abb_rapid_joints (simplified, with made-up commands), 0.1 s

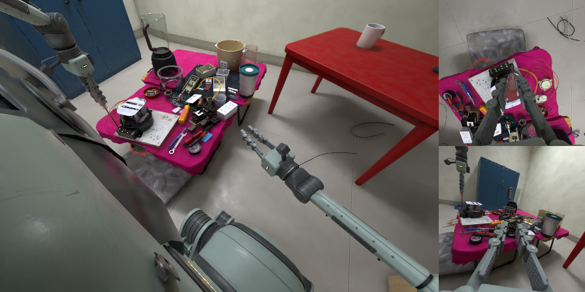R joints 42 20 -85 88 -144 -13 -171, 498 224 176, 29 96 0, 96 -29 0, 20. L joints 8 113 -59 74 134 -55 145, 266 758 202, 1 1 -100, -17 99 1, 20. Torso joints 21. Camera 127 48 605, 48 39 -78, 63 -78 0
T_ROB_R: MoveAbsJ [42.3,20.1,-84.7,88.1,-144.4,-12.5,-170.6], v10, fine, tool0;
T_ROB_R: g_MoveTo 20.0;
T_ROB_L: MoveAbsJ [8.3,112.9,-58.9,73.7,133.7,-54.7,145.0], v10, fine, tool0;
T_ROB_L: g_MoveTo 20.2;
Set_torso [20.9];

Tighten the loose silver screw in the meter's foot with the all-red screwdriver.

T_ROB_L: MoveAbsJ [8.3,112.0,-58.5,71.9,133.9,-56.0,144.1], v80, fine, tool0;
T_ROB_L: g_MoveTo 0.0;
